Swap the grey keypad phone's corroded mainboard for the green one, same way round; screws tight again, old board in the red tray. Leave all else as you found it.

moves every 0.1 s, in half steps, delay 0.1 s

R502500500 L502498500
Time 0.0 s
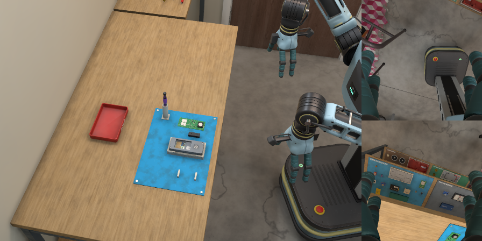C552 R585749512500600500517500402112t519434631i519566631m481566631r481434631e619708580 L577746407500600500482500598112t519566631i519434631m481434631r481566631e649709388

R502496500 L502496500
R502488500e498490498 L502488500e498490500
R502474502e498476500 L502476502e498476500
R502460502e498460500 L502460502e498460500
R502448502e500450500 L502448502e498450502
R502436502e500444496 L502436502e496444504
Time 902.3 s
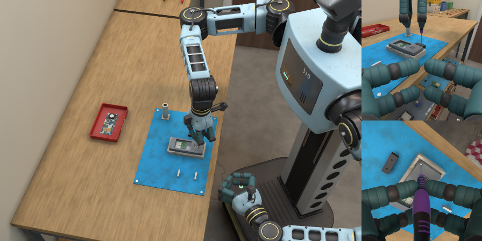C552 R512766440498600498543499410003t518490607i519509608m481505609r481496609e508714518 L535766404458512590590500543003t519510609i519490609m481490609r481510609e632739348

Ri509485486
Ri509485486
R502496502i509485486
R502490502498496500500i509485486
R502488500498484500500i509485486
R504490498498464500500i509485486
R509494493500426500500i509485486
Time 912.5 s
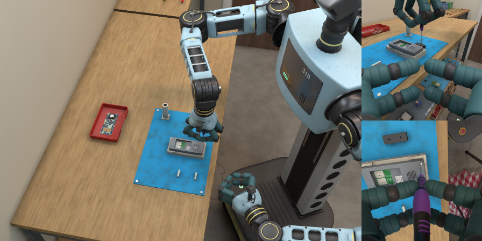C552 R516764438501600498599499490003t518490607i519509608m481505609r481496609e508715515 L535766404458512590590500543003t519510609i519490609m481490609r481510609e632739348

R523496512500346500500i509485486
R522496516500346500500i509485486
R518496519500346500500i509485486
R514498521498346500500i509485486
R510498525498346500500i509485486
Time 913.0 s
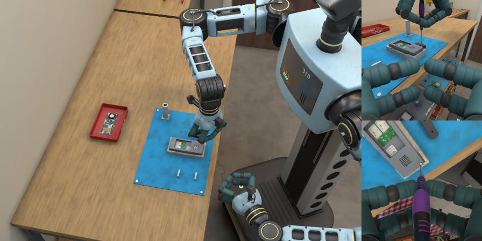C552 R520763440503600499557499582003t518490607i519509608m481505609r481496609e508713517 L535766404458512590590500543003t519510609i519490609m481490609r481510609e632739348

R504500526500346500500i509485486
R500500528500346500500i509485486
R494500525500346500500i509485486
R490498523500346500500i509485486
R486498519500346500500i509485486
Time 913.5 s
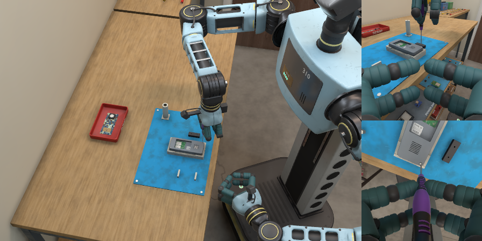C552 R520763445502600502455499589003t518490607i519509608m481505609r481496609e508712520 L535766404458512590590500543003t519510609i519490609m481490609r481510609e632739348

R481498518500346500500i509485486
R479498512500346500500i509485486
R477500508500346500500i509485486
R476500502500346500500i509485486
R478500498500346500500i509485486
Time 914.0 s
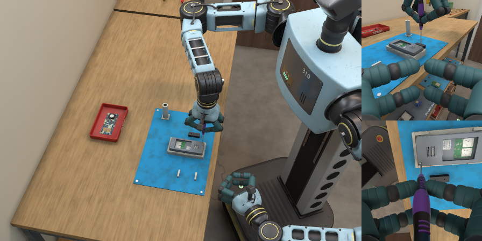C552 R516763447499600503400499503003t518490607i519509608m481505609r481496609e508711522 L535766404458512590590500543003t519510609i519490609m481490609r481510609e632739348

R479498494500346500500i509485486
R481498490500346500500i509485486
R485498485500344500500i509485486
R488498481498350500500i509485486
R495500484498388500500i509485486
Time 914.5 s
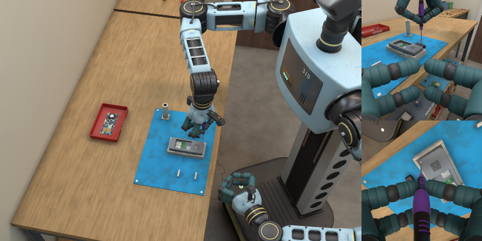C552 R512763445497600501449499414003t518490607i519509608m481505609r481496609e508710521 L535766404458512590590500543003t519510609i519490609m481490609r481510609e632739348

Ri509485486
R500500498500474500500i509485486
R500498502i509485486
Ri509485486
Ri509485485
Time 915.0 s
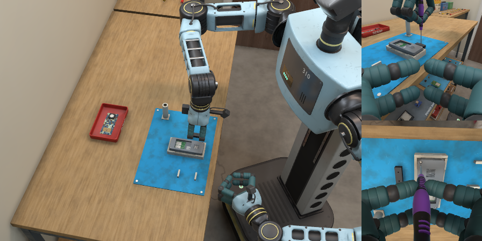C552 R511763443498600499486499401003t518490607i519509608m481505609r481496609e508709520 L535766404458512590590500543003t519510609i519490609m481490609r481510609e632739348

Ri509485485
R502502502i509485486
R504506502i509485486e500496498
R504508502i509485486
R504508502i509485486
R502508502500498500500i509485485
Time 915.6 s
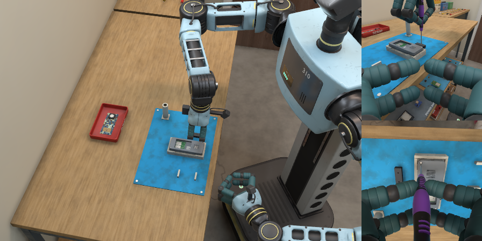C552 R511764443498600500486499401003t518490607i519509608m481505609r481496609e508709520 L535766404458512590590500543003t519510609i519490609m481490609r481510609e632739348

R502508502i509485485
Ri509485486
R502506502i509485486
Ri509485486
Ri509485486
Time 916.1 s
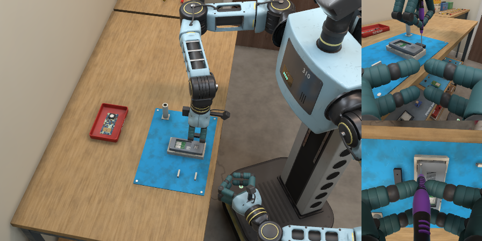C552 R511766443498600500487499401003t518490607i519509608m481505609r481496609e508710520 L535766404458512590590500543003t519510609i519490609m481490609r481510609e632739348

R500502504i509485486
Ri509485486
Ri509485486
Ri509485486
Ri509485486
Ri509485486
Ri509485486
R502502504500506502500i509485486
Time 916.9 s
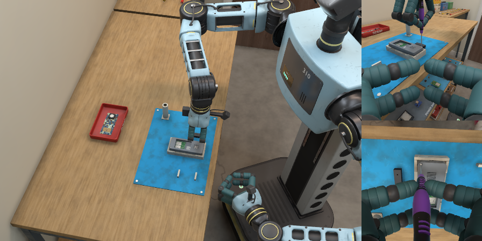C552 R511766443498600500487499401003t518490607i519509608m481505609r481496609e508710520 L535766404458512590590500543003t519510609i519490609m481490609r481510609e632739348

R505502510500544502500i509485486
R507502515500592502500i509485486
R512502521500630500500i509485486
R514502521500650500500i509485486
R520502518500656500500i509485486
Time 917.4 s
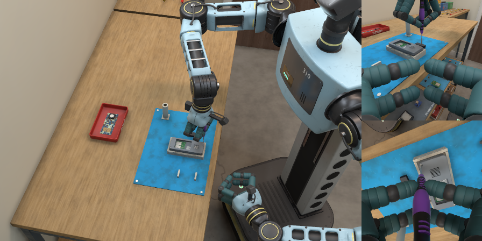C552 R513766445498600501434499425003t518490607i519509608m481505609r481496609e508710521 L535766404458512590590500543003t519510609i519490609m481490609r481510609e632739348

R521502514500660500500i509485486
R525502510500660500500i509485486
R527502506500660500500i509485486
R526502500500658500500i509485486
R526502494500658500500i509485486
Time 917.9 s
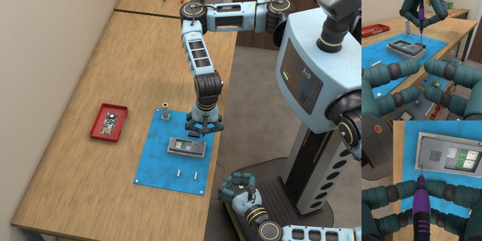C552 R517766447500600502403499525003t518490607i519509608m481505609r481496609e508713522 L535766404458512590590500543003t519510609i519490609m481490609r481510609e632739348

R521502490502658500500i509485486
R519502486502660500500i509485486
R514502481500660500500i509485486e500508480
R510502479500660500500i509485486e500508482
R504502478500658500500i509485486e500506482
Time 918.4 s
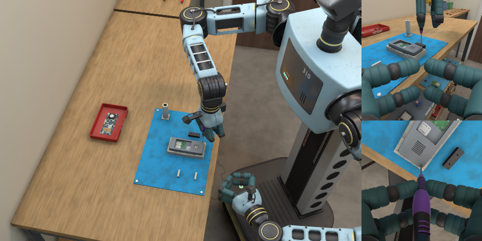C552 R520766444502600501478499597003t518490607i519509608m481505609r481496609e508714519 L535766404458512590590500543003t519510609i519490609m481490609r481510609e631739348

R500502478500658498500i509485486
R494502478500658500500i509485486
R490502481500660500500i509485486
R484502483500660500500i509485486
R481502488498660500500i509485486
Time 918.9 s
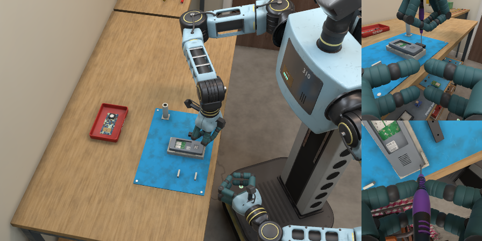C552 R519766439502600499576499565003t518490607i519509608m481505609r481496609e509716515 L535766404458512590590500543003t519510609i519490609m481490609r481510609e632739348

R477502492498660500500i509485486
R478502498498660500500i509485486
R476502504500658500500i509485486
R477502510500658500500i509485486
R479502514500658500500i509485486
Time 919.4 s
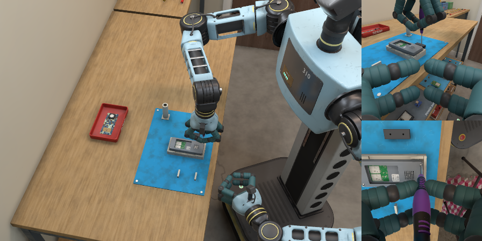C552 R514766438500600497592499462003t518490607i519509608m481505609r481496609e509718516 L535766404458512590590500543003t519510609i519490609m481490609r481510609e632739348

R481502518500654500500i509485486
R489502515498616500500i509485486
R493502511500568500500i509485486
R499502506i509485486
R500502504500510500500i509485486
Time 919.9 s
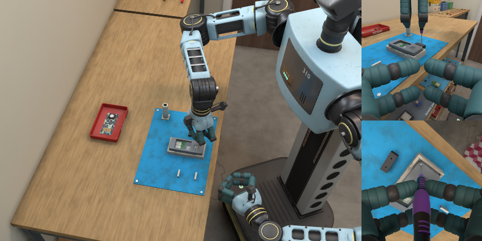C552 R512766440498600498544499410003t518490607i519509608m481505609r481496609e509720517 L535766404458512590590500543003t519510609i519490609m481490609r481510609e632739348

Ri509485486
Ri509485486
Ri509485486
Ri509485486
Ri509485486
Ri509485486
Ri509485486
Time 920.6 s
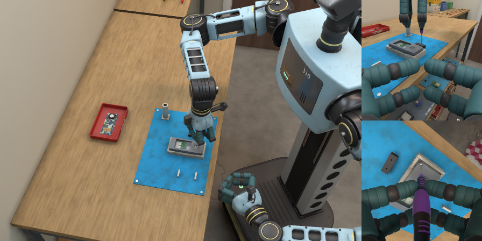C552 R512766440498600498543499410003t518490607i519509608m481505609r481496609e509720517 L535766404458512590590500543003t519510609i519490609m481490609r481510609e632739348

Ri509485486
Ri509485486
R500496502i509485486
R500490502500498500500i509485486
R502490500500486500500i509485485
R504490498500468502500i509485485
R509494493498430502500i509485485
R513496489498392500500i509485486
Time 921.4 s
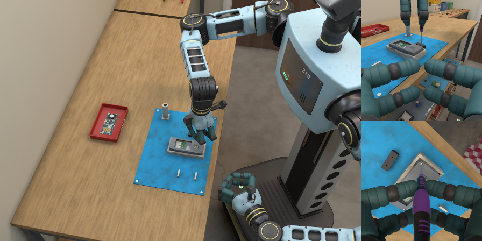C552 R512764440498600498556499417003t518490607i519509608m481505609r481496609e509719517 L535766404458512590590500543003t519510609i519490609m481490609r481510609e632739348

R519496488500364500500i509485486
R521496492500350500500i509485485
R524496496500346500500i509485485
R524496500500346500500i509485485
R525496506500346500500i509485486
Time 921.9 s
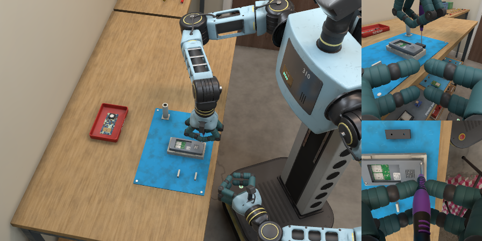C552 R516764438501600498600499503003t518490607i519509608m481505609r481496609e509717515 L535766404458512590590500543003t519510609i519490609m481490609r481510609e632739348

R523496512500346500500i509485486
R522496516500346500500i509485485
R518496520500346500500i509485485
R514498523500346500500i509485485
R510498525500346500500i509485486
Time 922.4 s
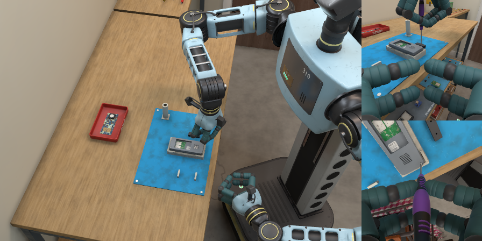C552 R520763440502600500546499589003t518490607i519509608m481505609r481496609e508715516 L535766404458512590590500543003t519510609i519490609m481490609r481510609e632739348

R504500526500346498500i509485486
R500500526500346498500i509485485
R494500525500346498500i509485485
R488498523500346500500i509485485
R484498520500346500500i509485486
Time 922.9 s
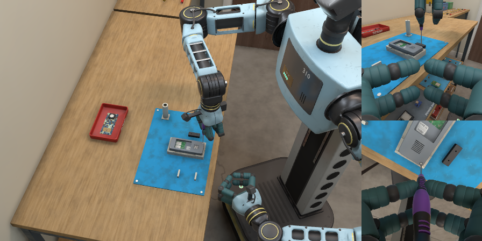C552 R520763445502600502444499583003t518490607i519509608m481505609r481496609e508713520 L535766404458512590590500543003t519510609i519490609m481490609r481510609e632739348

R481498518500346500500i509485486
R479500512500346500500i509485485
R479500508498346500500i509485485
R476498502498346500500i509485485
R478498498500346500500i509485486
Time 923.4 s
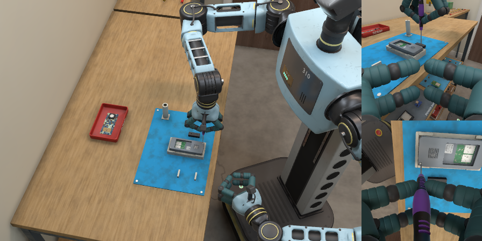C552 R515763447499600502400499490003t518490607i519509608m481505609r481496609e508712522 L535766404458512590590500543003t519510609i519490609m481490609r481510609e632739348

R479498492500346500500i509485486
R481500488500346500500i509485485
R486500483500346500500i509485485
R490500483500354500500i509485485
R495498486500392500500i509485486
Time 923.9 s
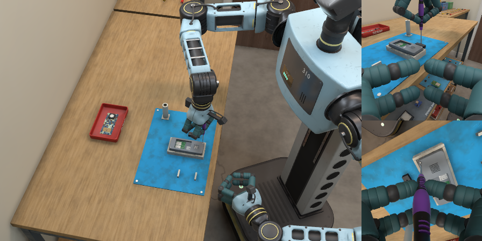C552 R511763444497600500460499408003t518490607i519509608m481505609r481496609e508710521 L535766404458512590590500543003t519510609i519490609m481490609r481510609e632739348

Ri509485486
R500498498498476500500i509485485
Ri509485485
Ri509485485
Ri509485486
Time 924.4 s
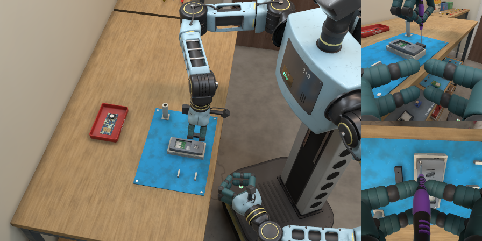C552 R511763443498600499486499401003t518490607i519509608m481505609r481496609e508710520 L535766404458512590590500543003t519510609i519490609m481490609r481510609e632739348

R502502504i509485486
R502506504i509485485
R504508504i509485485
R504508502i509485485
R502508502i509485486
R502508502i509485486
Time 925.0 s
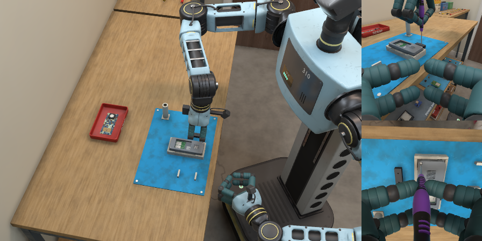C552 R511764443498600499486499401003t518490607i519509608m481505609r481496609e508711520 L535766404458512590590500543003t519510609i519490609m481490609r481510609e632739348

Ri509485485
R500506502i509485485
Ri509485485
R500502502500498500500i509485486
Ri509485486
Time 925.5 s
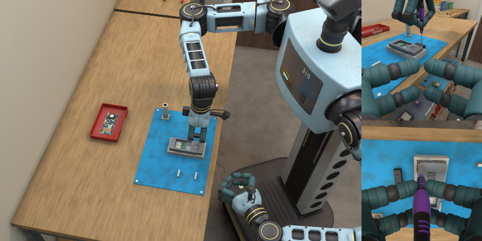C552 R511766443498600499486499401003t518490607i519509607m481505609r481496609e508711520 L535766404458512590590500543003t519510609i519490609m481490609r481510609e632739348

Ri509485486
Ri509485486
Ri509485486
Ri509485486
Ri509485486
Ri509485486
Ri509485486
Ri509485486
R502502504500502502500i509485486
R505502508500536502500i509485486
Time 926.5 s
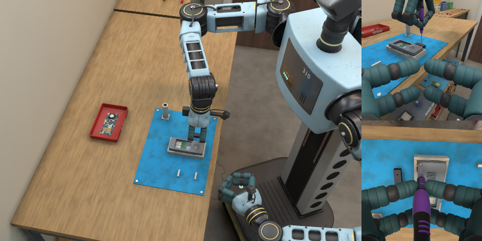C552 R511766443498600499486499401003t518490607i519509607m481505609r481496609e508711520 L535766404458512590590500543003t519510609i519490609m481490609r481510609e632739348

R505504516500582500500i509485486
R510504519500624500500i509485486
R514504523500648500500i509485486
R518504520500656500500i509485486
R522504516500658500500i509485486
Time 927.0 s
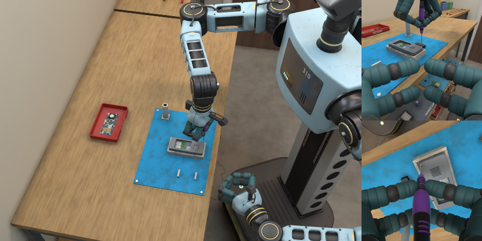C552 R513766446498600501429499430003t518490607i519509607m481505609r481496609e508713522 L535766404458512590590500543003t519510609i519490609m481490609r481510609e632739348

R525504510502658500500i509485486e500504500
R527502506502660500500i509485486
R526502500502660500500i509485486
R524504496500660500500i509485486
R523504490500658500500i509485486
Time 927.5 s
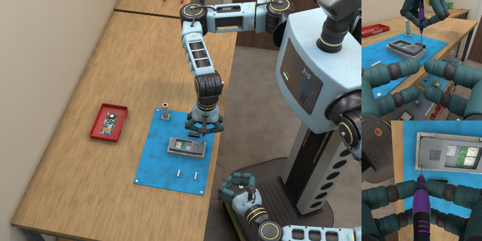C552 R517766447500600502405499531003t518490607i519509607m481505609r481496609e508714521 L535766404458512590590500543003t519510609i519490609m481490609r481510609e631739348

R519504486500658500500i509485486
R517504482500658500500i509485486
R510504479500660498500i509485486
R506504479500660498500i509485486
R500504478500660498500i509485486
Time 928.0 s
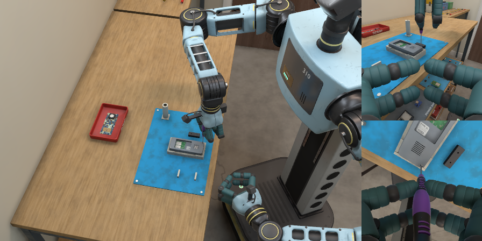C552 R520766443502600501484500599003t518490607i519509607m481505609r481496609e509717518 L535766404458512590590500543003t519510609i519490609m481490609r481510609e631739348

R494504480500658498500i509485486
R490504481500658500500i509485486
R484504483500658500500i509485486
R483504487500660500500i509485486
R479504494500660498500i509485486
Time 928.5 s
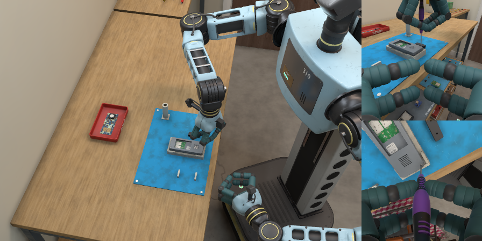C552 R519766439501600498580500560003t518490607i519509607m481505609r481496609e509719515 L535766404458512590590500543003t519510609i519490609m481490609r481510609e631739348

R478504498500660498500i509485486
R476504504500658500500i509485486
R477504508500658500500i509485486
R479504514500658500500i509485486
R481504518498658500500i509485486
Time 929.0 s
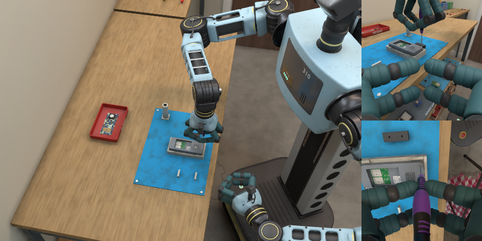C552 R514766438500600498590499456003t518490607i519509607m481505609r481496609e510721516 L535766404458512590590500543003t519510609i519490609m481490609r481510609e632739348

R487504517498626500500i509485486
R493504513500578502500i509485486
Ri509485486
Ri509485486
R500504502i509485486
